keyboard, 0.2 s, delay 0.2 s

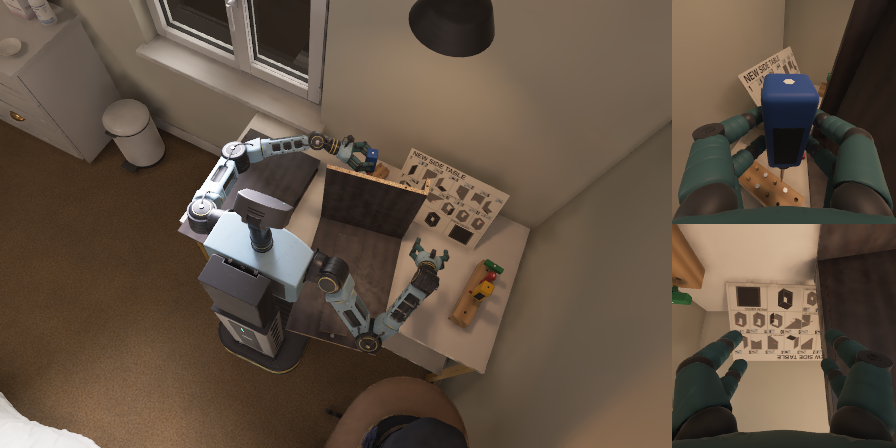R 452 1432 539, 31 64 70, -91 0 41, 86, tips 18 -51 131, 19 51 131, -19 51 131, -19 -52 131. L 249 1435 906, 95 25 -19, -18 -5 -98, 34, tips 18 27 131, 19 -23 129, -19 -24 129, -19 27 132. Base. Camera 2448, 7 91 40, 100 -8 0

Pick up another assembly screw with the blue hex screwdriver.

L> f15 w1 x15
